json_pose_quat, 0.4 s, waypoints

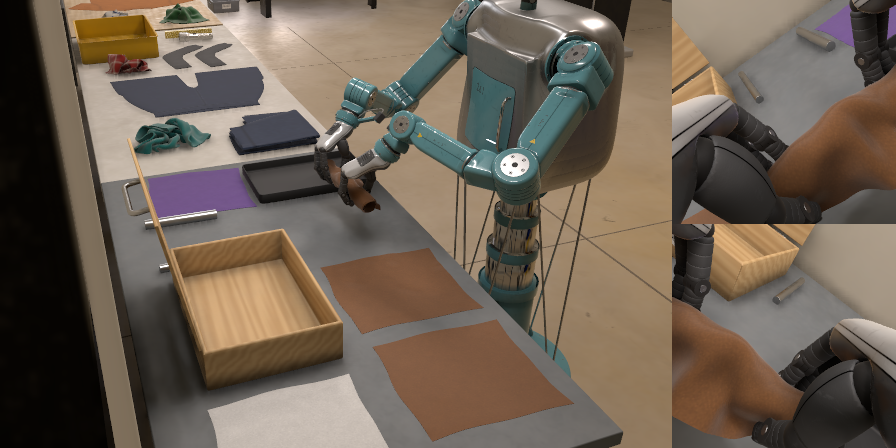R 519 -67 955, -1 21 -98, 99 15 2, 17, tips 16 25 124, 21 59 126, 4 55 126. L 510 53 954, 1 -21 -98, -100 5 -2, 22, tips 18 -21 125, 22 -59 127, 1 -56 126. Base. Camera 1080 1492 1736, -30 -82 -48, -94 34 0
{"right": {"position": [0.519, -0.067, 0.955], "rotation": [0.071, -0.647, -0.755, -0.077], "gripper": 0.017, "thumb": [0.016, 0.025, 0.124], "index": [0.021, 0.059, 0.126], "middle": [0.004, 0.055, 0.126]}, "left": {"position": [0.510, 0.053, 0.954], "rotation": [0.068, 0.685, -0.721, 0.081], "gripper": 0.022, "thumb": [0.018, -0.021, 0.125], "index": [0.022, -0.059, 0.127], "middle": [0.001, -0.056, 0.126]}, "base": [0.000, 0.000, 0.000]}

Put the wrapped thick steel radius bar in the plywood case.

{"right": {"position": [0.521, -0.067, 1.013], "rotation": [0.071, -0.647, -0.755, -0.076], "gripper": 0.002, "thumb": [0.020, 0.064, 0.109], "index": [0.019, 0.032, 0.114], "middle": [0.005, 0.040, 0.118]}, "left": {"position": [0.512, 0.054, 1.013], "rotation": [0.068, 0.683, -0.722, 0.081], "gripper": 0.007, "thumb": [0.019, -0.064, 0.109], "index": [0.019, -0.032, 0.114], "middle": [0.005, -0.042, 0.119]}}
